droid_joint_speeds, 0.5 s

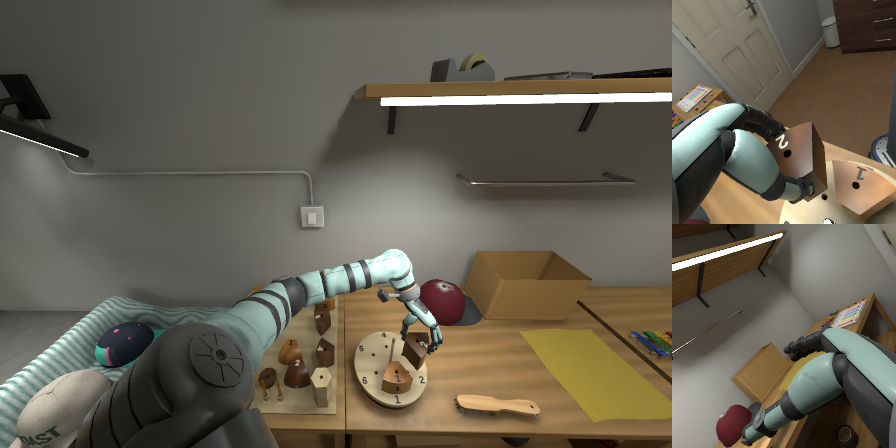R joints -33 25 9 127 119 -28 11, 321 -274 1075, 49 87 -2, 87 -49 6, 81, tips 13 -10 103, 18 89 104, 3 90 105. L joints 42 44 -35 80 123 -94 -13, 455 185 992, -29 -7 -95, -28 96 1, 50, tips 13 -8 104, 18 -70 105, 3 -70 105. Torso joints 378. Base. Head 46 28. Camera 66 65 1537, 60 64 -48, 72 -69 -2

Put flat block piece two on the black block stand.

[0.00, 0.00, 0.00, 0.00, 0.00, 0.00, 0.00, 0.00, 0.000, 0.000, 0.000, 0.000, 0.000, 0.000, 0.000, 0.000, 0.000, -0.04, -0.07, 0.00, -0.10, -0.07, 0.04, -0.11, 0.57, 0.000, 0.000, 0.000, 0.000, 0.000, 0.000, 0.000, 0.000, 0.000, 0.000, 0.000, 0.000, 0.000, 0.00, 0.00]
